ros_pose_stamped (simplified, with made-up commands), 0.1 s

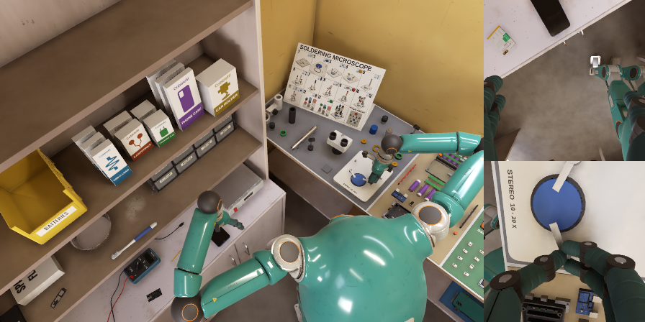R 366 -228 57, -6 9 -99, 65 -76 -11, 0, tips 0 -6 143, 12 5 145, -12 6 146. L 223 421 205, 0 0 -100, 0 -100 0, 126, tips 0 75 145, 12 -74 147, -12 -74 147. Base. Camera -253 332 1350, 55 -3 -84, -19 -98 -9
right_pose: {position: {x: 0.3658, y: -0.2280, z: 0.0570}, orientation: {x: -0.937, y: -0.345, z: 0.010, w: 0.054}}
right_gripper: {position: 0.0000}
right_thumb: {thumb_x: 0.0000, thumb_y: -0.0064, thumb_z: 0.1435}
right_index: {index_x: 0.0115, index_y: 0.0054, index_z: 0.1454}
right_middle: {middle_x: -0.0115, middle_y: 0.0060, middle_z: 0.1459}
left_pose: {position: {x: 0.2233, y: 0.4209, z: 0.2048}, orientation: {x: 1.000, y: 0.000, z: -0.001, w: 0.001}}
left_gripper: {position: 0.1261}
left_thumb: {thumb_x: 0.0000, thumb_y: 0.0751, thumb_z: 0.1455}
left_index: {index_x: 0.0115, index_y: -0.0740, index_z: 0.1466}
left_middle: {middle_x: -0.0115, middle_y: -0.0740, middle_z: 0.1466}
base: {forward: 0.0000, left: 0.0000, turn_left: 0.000}

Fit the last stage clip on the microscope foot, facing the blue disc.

right_pose: {position: {x: 0.3658, y: -0.2280, z: 0.0531}, orientation: {x: -0.937, y: -0.345, z: 0.010, w: 0.053}}
right_thumb: {thumb_x: 0.0000, thumb_y: 0.0077, thumb_z: 0.1361}
right_index: {index_x: 0.0115, index_y: -0.0068, index_z: 0.1397}
right_middle: {middle_x: -0.0115, middle_y: -0.0067, middle_z: 0.1397}
left_pose: {position: {x: 0.2233, y: 0.4209, z: 0.2049}, orientation: {x: 1.000, y: 0.000, z: -0.001, w: 0.001}}
